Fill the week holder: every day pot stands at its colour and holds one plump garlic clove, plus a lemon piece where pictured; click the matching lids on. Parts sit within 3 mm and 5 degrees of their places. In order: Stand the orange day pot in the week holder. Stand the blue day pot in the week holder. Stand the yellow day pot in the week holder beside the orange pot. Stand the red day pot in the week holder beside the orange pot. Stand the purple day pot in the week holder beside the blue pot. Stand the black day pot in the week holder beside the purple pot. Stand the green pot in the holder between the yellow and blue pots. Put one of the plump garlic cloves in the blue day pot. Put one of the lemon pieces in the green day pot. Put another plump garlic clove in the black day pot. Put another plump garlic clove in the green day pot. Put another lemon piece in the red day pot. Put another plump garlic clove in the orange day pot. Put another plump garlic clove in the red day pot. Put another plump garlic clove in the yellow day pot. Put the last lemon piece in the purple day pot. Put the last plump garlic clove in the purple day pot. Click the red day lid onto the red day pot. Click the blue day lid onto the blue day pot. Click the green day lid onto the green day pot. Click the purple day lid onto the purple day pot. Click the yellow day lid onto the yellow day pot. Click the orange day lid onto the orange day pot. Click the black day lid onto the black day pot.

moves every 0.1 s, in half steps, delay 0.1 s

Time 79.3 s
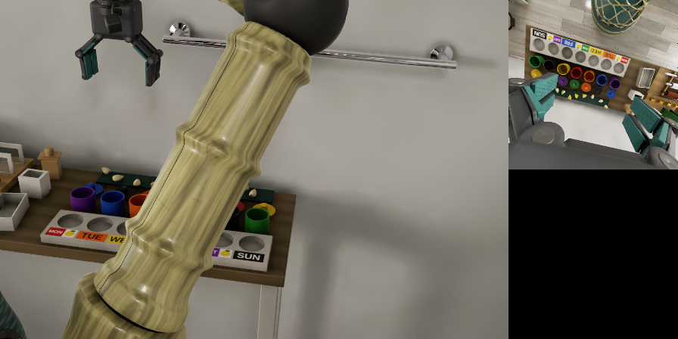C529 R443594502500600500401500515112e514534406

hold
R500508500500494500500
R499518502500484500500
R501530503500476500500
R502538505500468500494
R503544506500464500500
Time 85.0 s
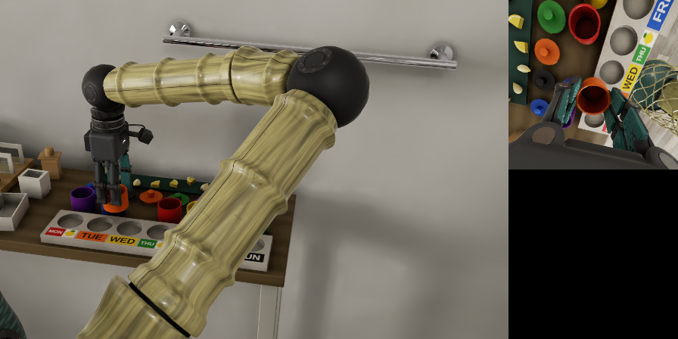C529 R433656499500600500486500401050e530568434

R467520469e483496511
R481522485e492504511
R494522495
R500516500
R500508500
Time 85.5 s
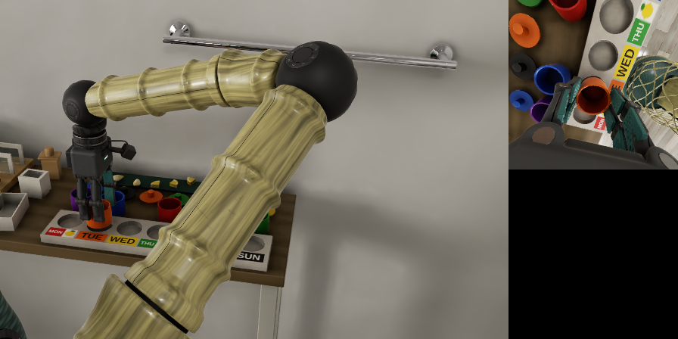C529 R427662493500600500486500401050e527567436

hold
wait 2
R499502502
R499506502
R499512502
R500514500
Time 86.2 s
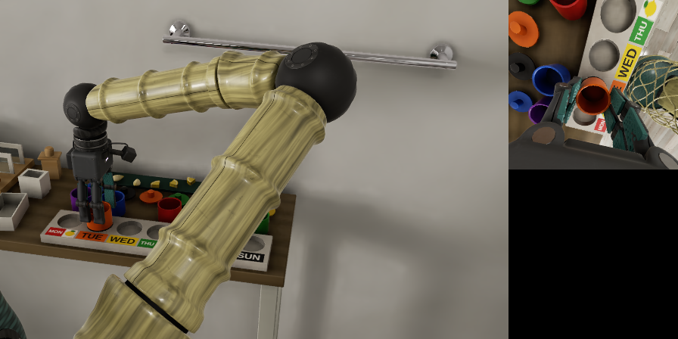C529 R427663493500600500486500401050e526568437

R500514500
R500512500500500500512
hold
hold
R498500499
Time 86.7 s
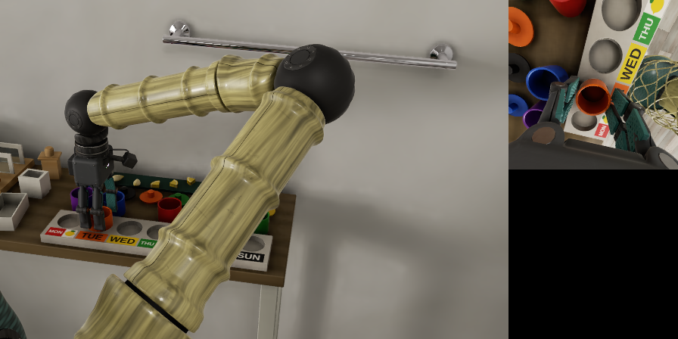C529 R427667493500600500486500401063e526569438

hold
hold
hold
R500482500
R501468503e503492490
R502468517e502498496
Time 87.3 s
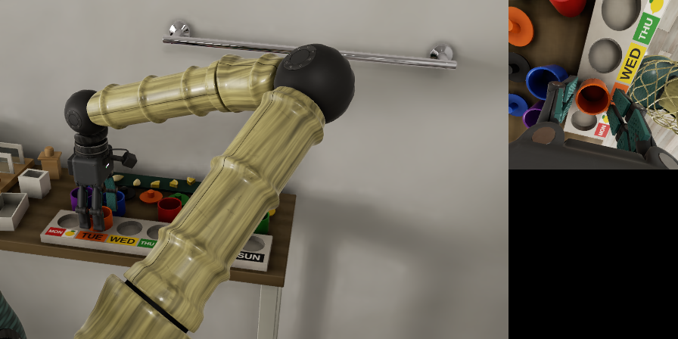C529 R427665493500600500486500401062e526568437

R505478539500500500503e495504506
R508490563e488510519
R510498575e483516527
R510510568e483518527
R506516548e487516520
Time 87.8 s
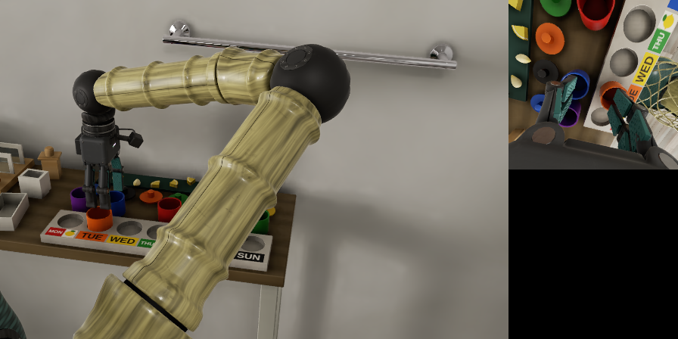C529 R429660506500600500486500401065e524570440

R502514526e494512512
R499508506
R500504500
hold
hold
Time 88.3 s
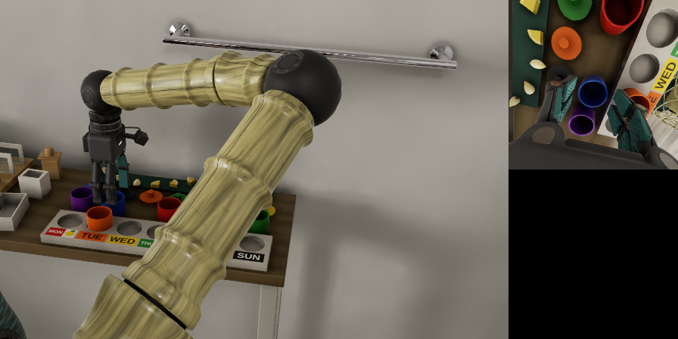C529 R430663512500600500486500401065e523572443

R498500499
hold
hold
R500518500
R500532500
R500528500
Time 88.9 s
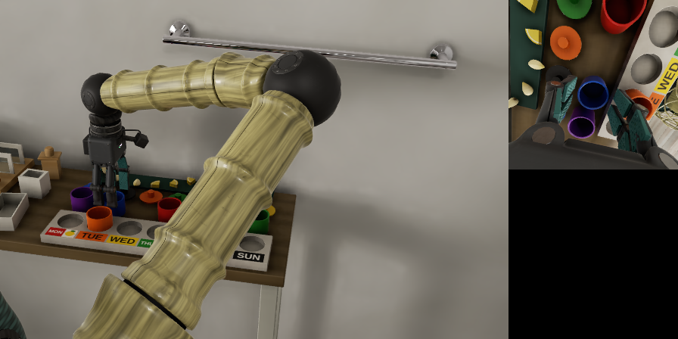C529 R430667512500600500486500401065e522573444

R498514499
R498504499
hold
R500500500500500500482
hold
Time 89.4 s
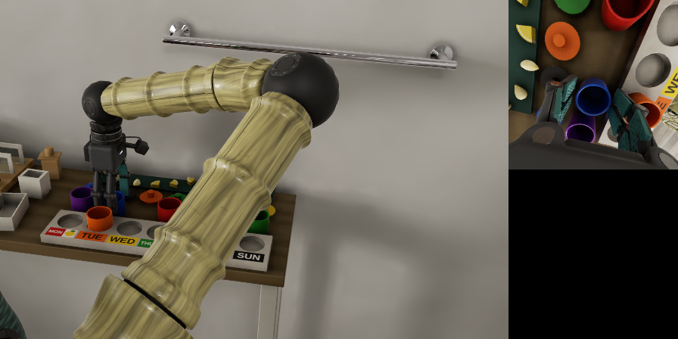C529 R430669513500600500486500401065e522574445

hold
hold
hold
hold
R500480500e502496496
R503462499e506490489
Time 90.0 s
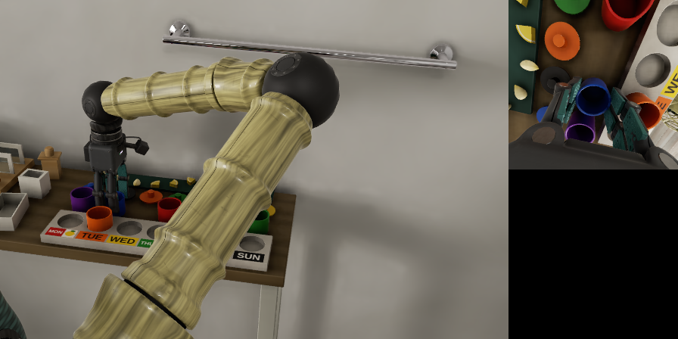C529 R430669512500600500486500401050e522574445

R517454489e517484475
R536454478e533484463
R557462469e550490452
R570472460e562496442
R583484453e571504433
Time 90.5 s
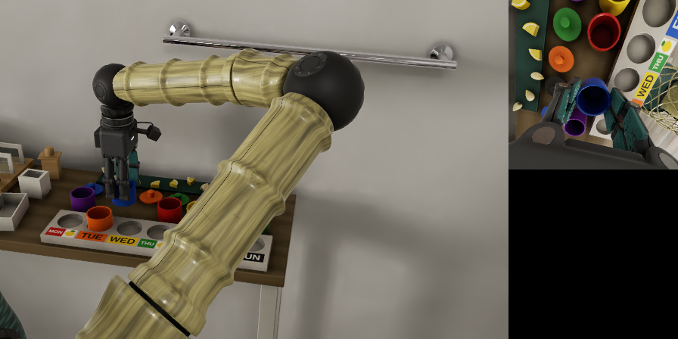C529 R440658507500600500486500401050e530571437

R589490450e574510428
R593496447e575516424
R590502448e573522425
R586510452e566528430
R576514458e558530436
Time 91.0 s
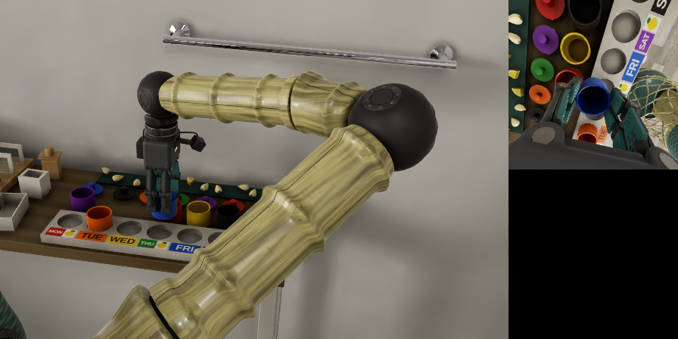C529 R466657492499600501486500401050e554576412

R561518464e545526449
R545518474e530522464
R523520487e515514483
R506518497e504508500
R500512500
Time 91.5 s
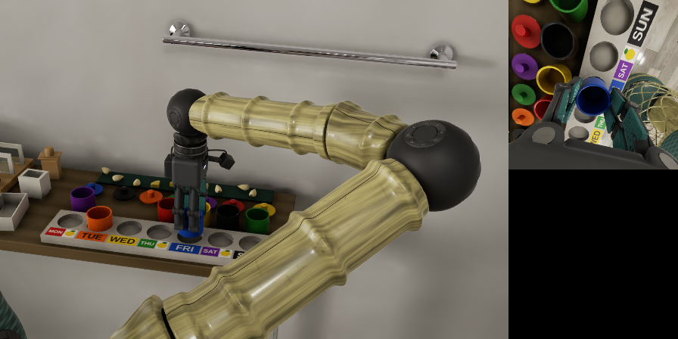C529 R477661486499600500486500401050e561581404

R497508501
hold
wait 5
R498498499
hold
hold
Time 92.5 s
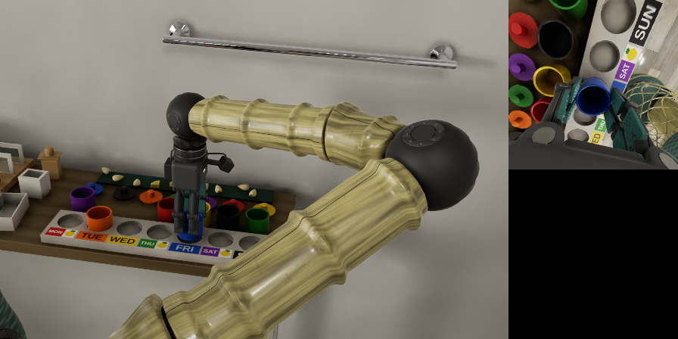C529 R476663486500600500486500401050e561581405

hold
R498504499
R498508499
R498512499
R498514499
R498514499
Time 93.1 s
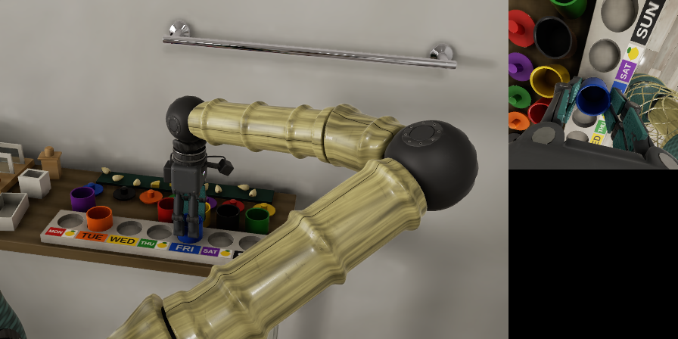C529 R476665486500600500486500401050e561582405

R500512500500500500512
hold
R500502500
hold
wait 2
R497480501
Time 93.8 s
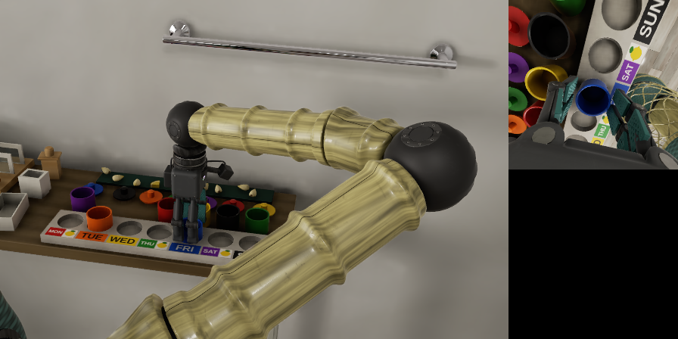C529 R476667486500600500486500401062e561582405

R498460504
R500462518e494492503
R505476539500500500503e489496517
R510492564e481498533
R510502575e475500543
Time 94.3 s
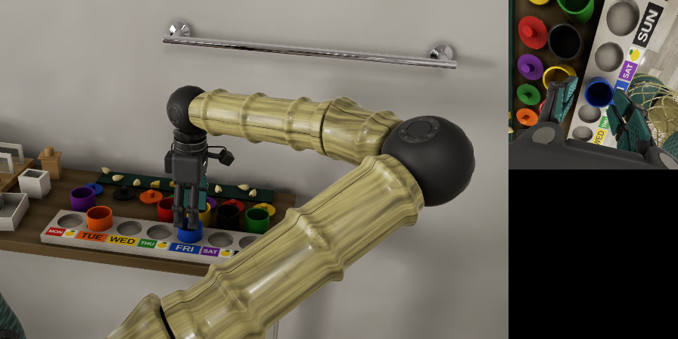C529 R477660492499600500486500401065e559580409

R508512567e479504541
R505516550e483506532
R502514526e491506518
R501508507e499504506
hold
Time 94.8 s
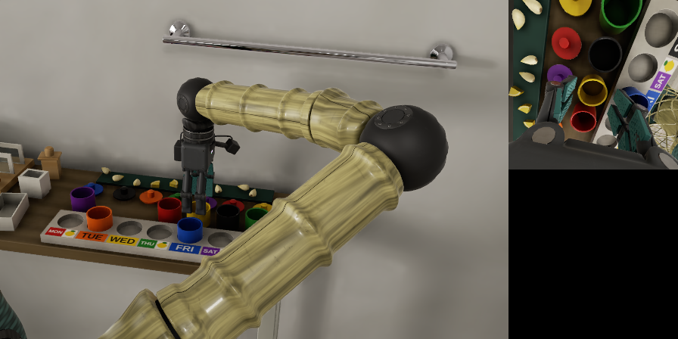C529 R479663505499600499486499401065e555581416

hold
hold
hold
R500518500
R500534500
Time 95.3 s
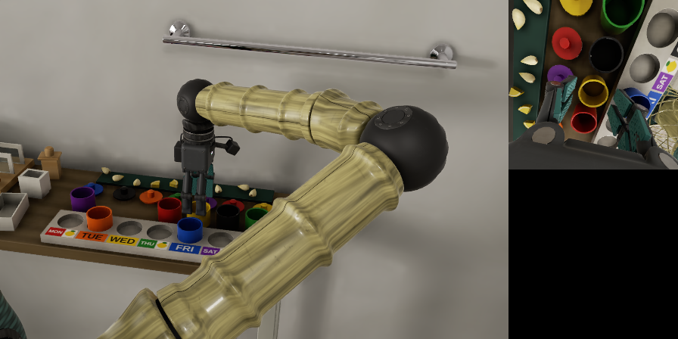C529 R479663505499600500486500401065e555582416

R500530500
R500512500
R498502499
hold
R500500500501500498483
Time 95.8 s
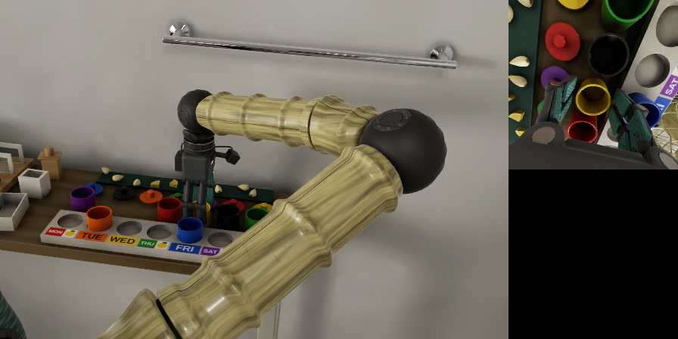C529 R479669505499600500486500401065e555583417

hold
R498498499500500500500
hold
R500500500
R500500500500500500497
hold
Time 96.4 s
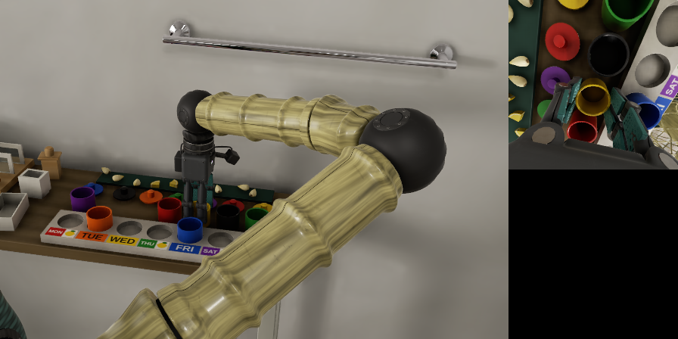C529 R479669505500600500486500401050e555583417

hold
R498482499
R498464499e499492493
R498452499e500490491
R496452498e497486492
R481458493e491480495
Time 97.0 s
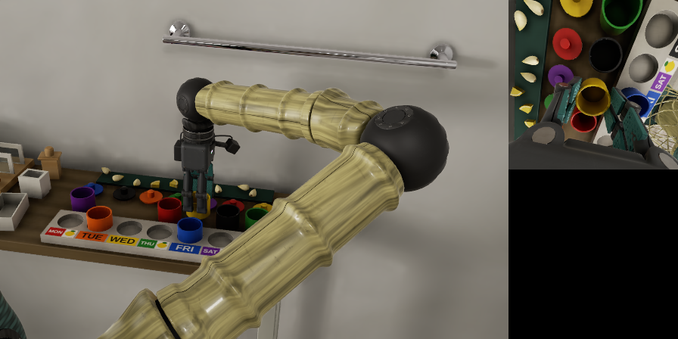C529 R479661505500600500486500401050e555581415

R461464484e485480503
R442478477
R429490472
R420500467
R416506466e466480527
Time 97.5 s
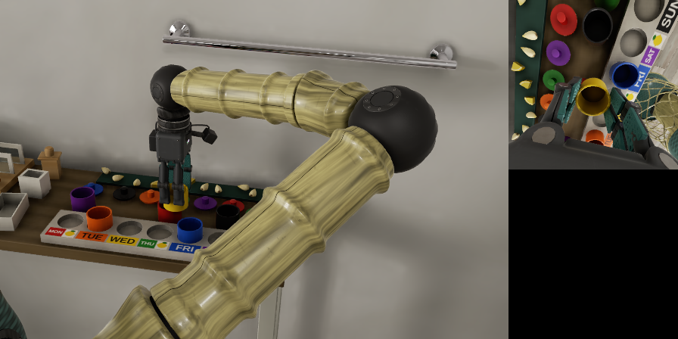C529 R465655500500600500486500401050e551575417

R418512466e465486532
R424518469e465488532
R439520475e470490527
R456518481e477494522
R476518490e488500514
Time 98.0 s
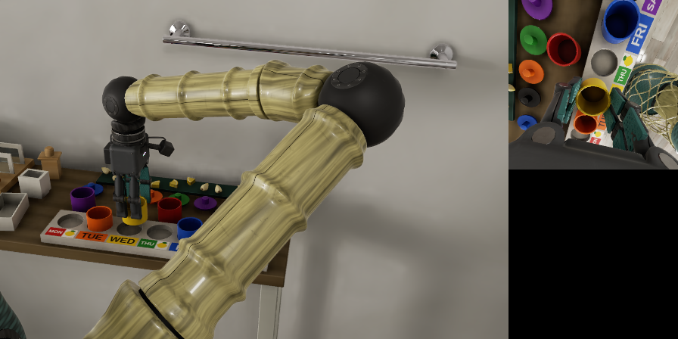C529 R444659491500600500486500401050e540570426

R492516498e498506508
R500512500
R502508501
R500504500
hold
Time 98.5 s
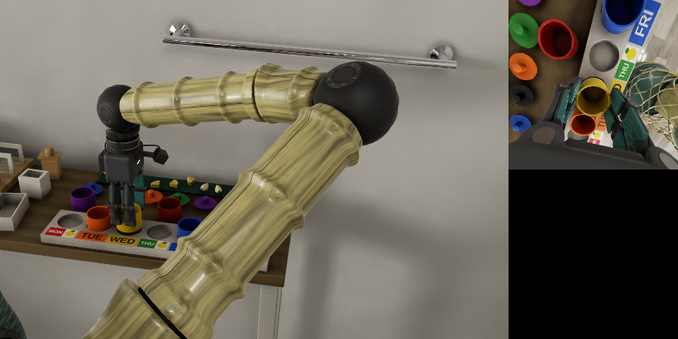C529 R444662491500600500486500401050e540571427

hold
R500504500
R500510500
R500514500
R498514499
R498514499
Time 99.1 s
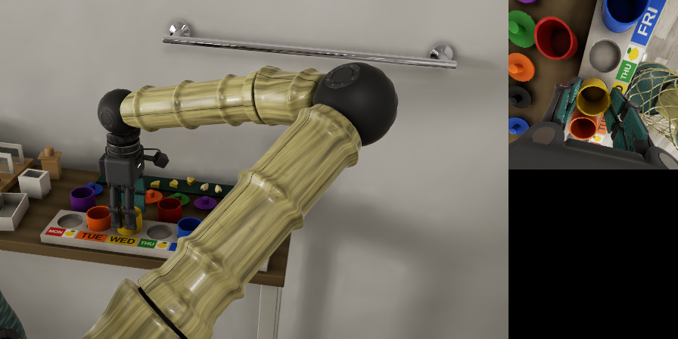C529 R444665491500600500486500401050e539571427

R500512500500500500512
hold
hold
hold
hold
hold
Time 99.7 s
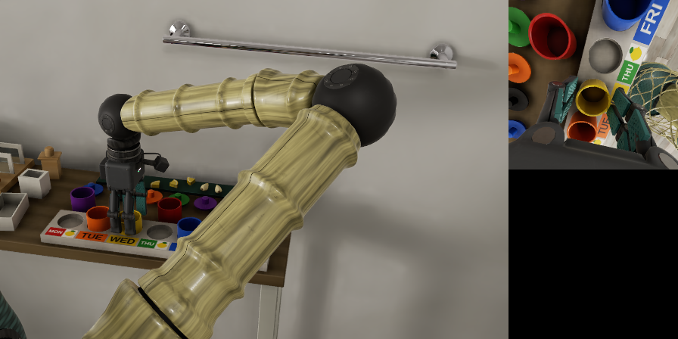C529 R444667491500600500486500401062e539572428

R498482499
R502466501e501492489
R512464511e508498489
R528476524500500500503e512504490
R541486537e515512492
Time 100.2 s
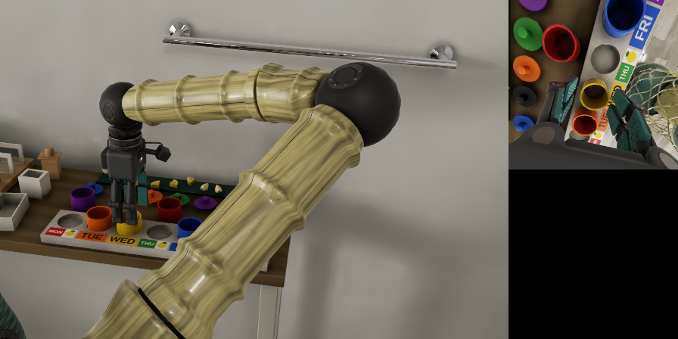C529 R446661493500600500486500401062e540571426

R549496544
R554504548
R552508547
R542510540
R533512531e509518505
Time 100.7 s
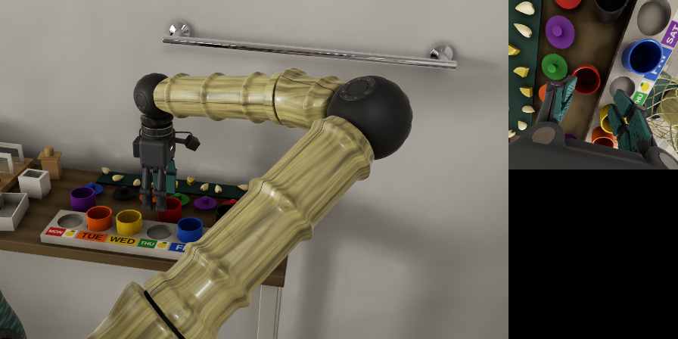C529 R460661506499600500486500401065e545575425

R519512516
R504510505
R498504499
hold
hold
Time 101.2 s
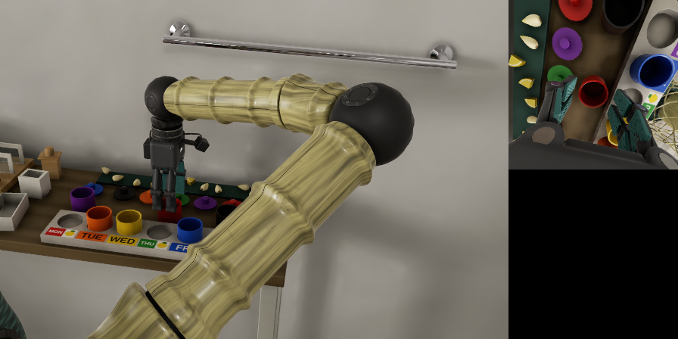C529 R463663508500600500486500401065e546577425

hold
R498516499
R497532501
R499528502
R500514500
hold
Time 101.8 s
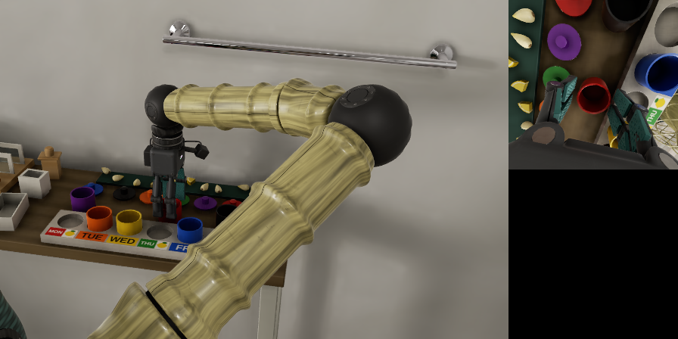C529 R463668508500600500486500401065e545579427

hold
R500500500500500500483
R498500499
hold
hold
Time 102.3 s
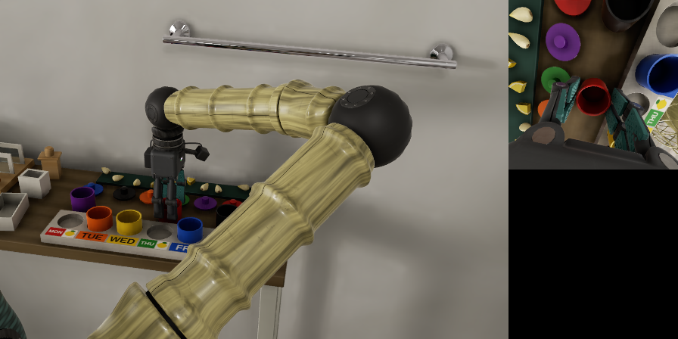C529 R463669508500600500486500401050e546579427

hold
R500500500500500500497
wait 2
R500482500
R496466500e499492493
R479454493e490484497
R458450489e478474504
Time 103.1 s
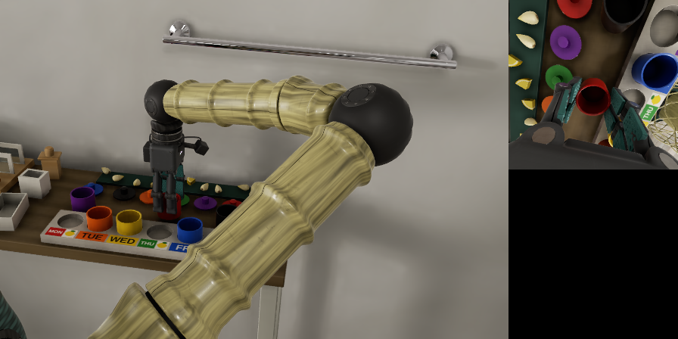C529 R462664508500600500486500401050e545578426

R436448485e466468514
R420454481e456466520
R407464479e446464526
R399474477e439466531
R396486475e437472535
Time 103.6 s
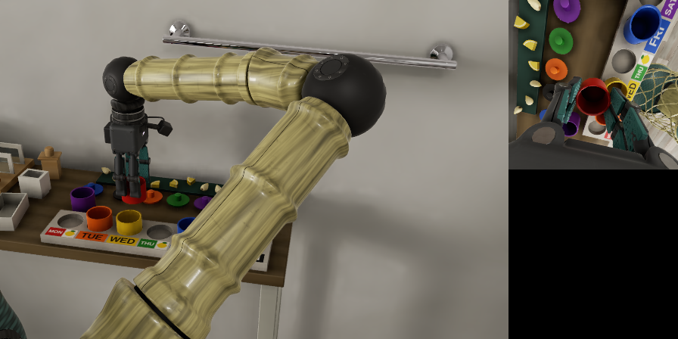C529 R441652503500600500486500401050e535569430

R398496476e436476537
R406506478e436482537
R414514480e441488535
R430526484e451498533
R449534489
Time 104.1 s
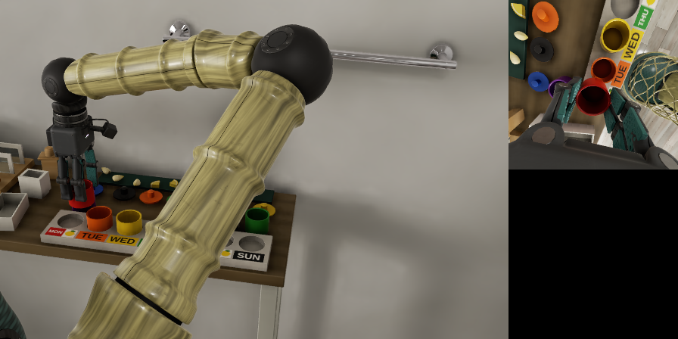C529 R414654496501600500486500401050e515562441

R476540494
R492540498
R500526500
R500512500
hold
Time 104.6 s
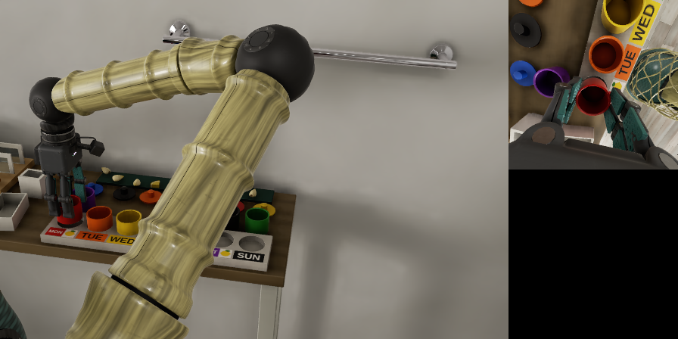C529 R411662496500600500486500401050e512564444

hold
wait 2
R501504498
R503508499
R502512501
R500516500e501512507
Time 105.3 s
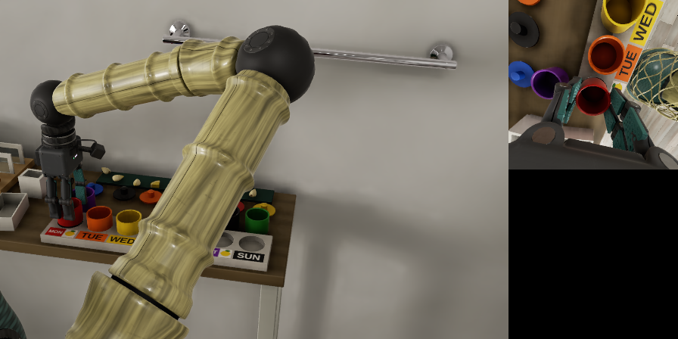C529 R411664496500600500486500401050e512565445

R498514499
R500512500500500500512
R500506500
hold
hold
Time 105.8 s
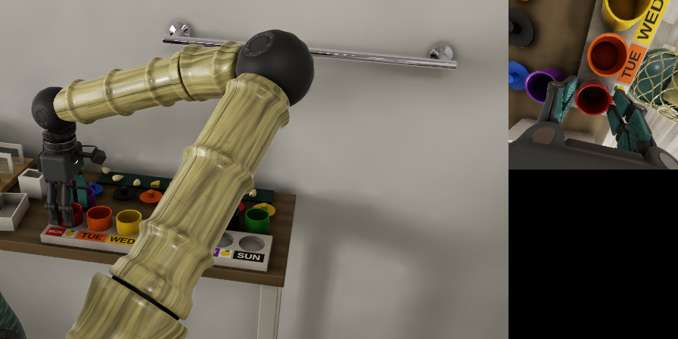C529 R411667496500600500486500401062e512566446

hold
hold
R498482499
R499466502
R501466519
R502478539498500499503e495508509
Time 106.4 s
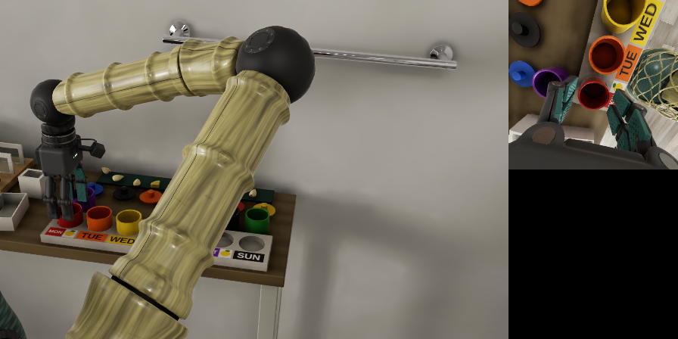C529 R411662496500600501486501401062e512565445

R503490564e489520521
R504500579500500500500e483522527
R503508572e484522526
R503516551
R502516526
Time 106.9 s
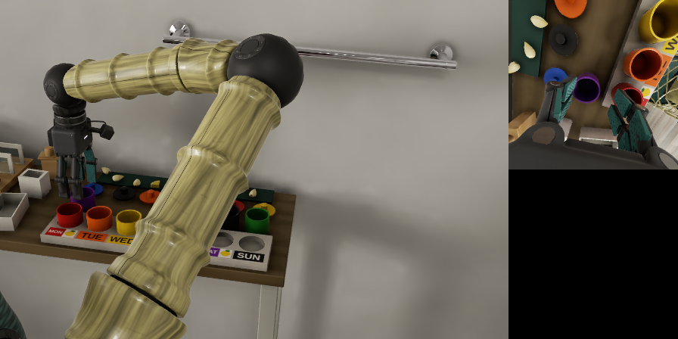C529 R412661514500600499486499401065e509569450

R500510509
hold
hold
hold
R499518497
R499532497
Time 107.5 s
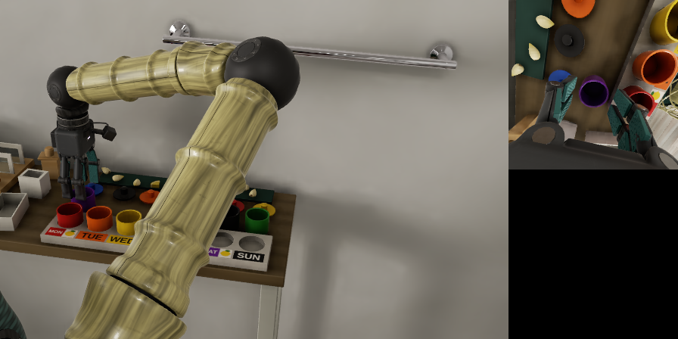C529 R412663516500600500486500401065e508571451

R500528500
R499512502
R500504500
hold
R500500500500500500482
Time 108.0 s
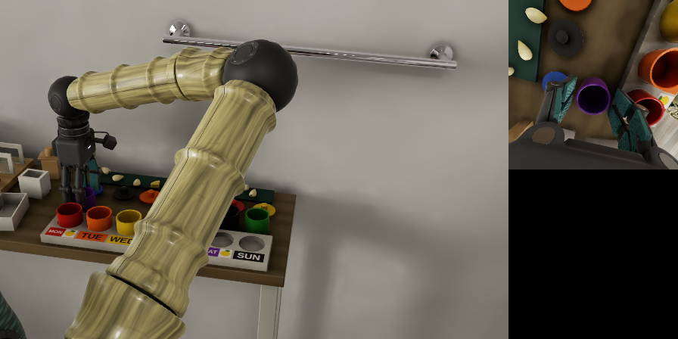C529 R412669516500600500486500401065e507572453

hold
hold
hold
hold
hold
R513486493e515500492
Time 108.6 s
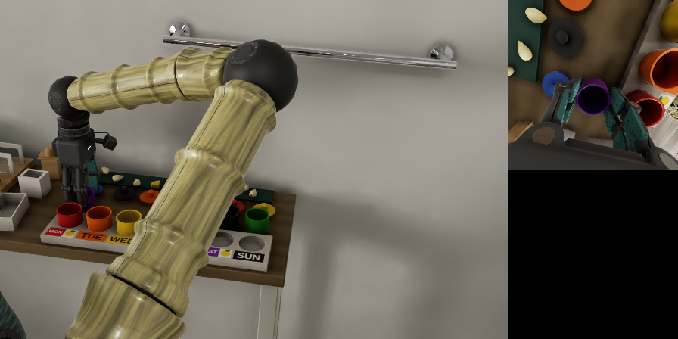C529 R412669516500600500486500401051e507572453

R529470488
R546458481
R558456476
R567460472e562490451
R577464468e568496447
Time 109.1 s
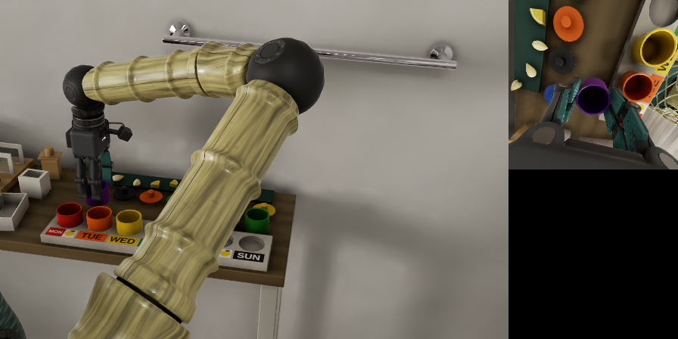C529 R424660511500600501486500401051e516569445

R585470467e571498442
R591472464e573500437
R595480461e575506433
R596484462e574510431
R599488461e574516428
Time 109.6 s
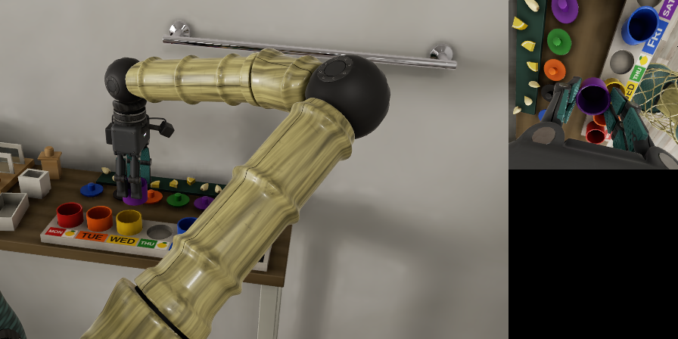C529 R451652500499600500486500401051e541570424

R599490461e570520426
R595494464e565524428
R590498466e561528430
R586502466e555530434
R580506467e548530437
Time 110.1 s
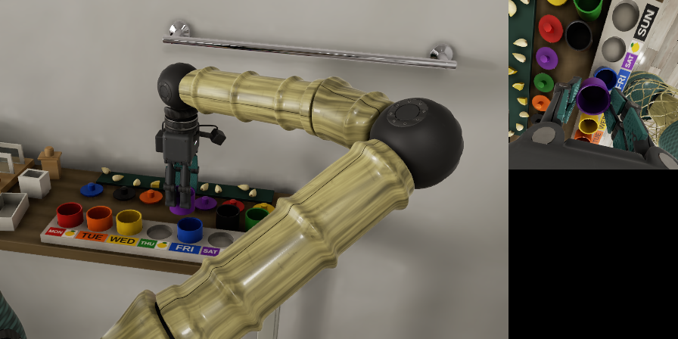C529 R476651490499600500486500401051e559577404

R571510472e542532445
R562516476e537532454
R550526481
R534532486
R517536493
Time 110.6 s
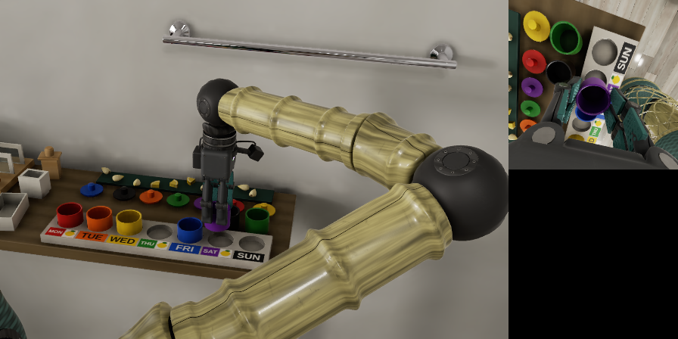C529 R491656484499600500486500401051e568584393

R505536498
R497524501
R497512501
hold
hold
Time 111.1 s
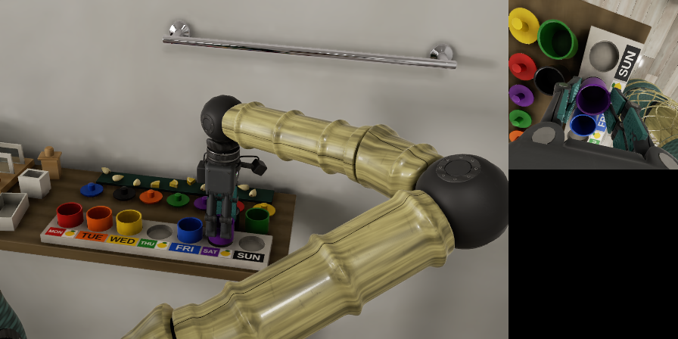C529 R493663484500600500486500401051e569587393

hold
R498502499
R498506499
R498512499
R500514500
R500514500
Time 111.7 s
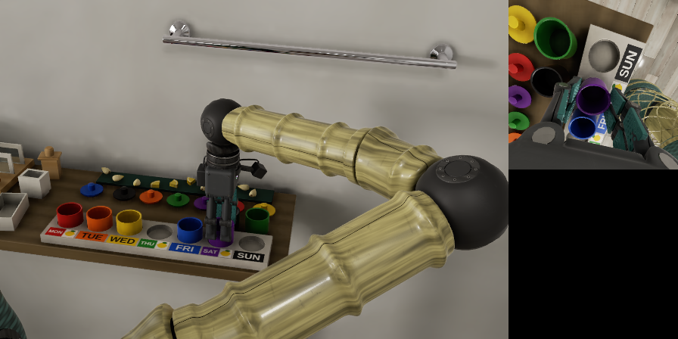C529 R492664484500600500486500401051e569588393

R498512499500500500511
hold
hold
hold
R499500502
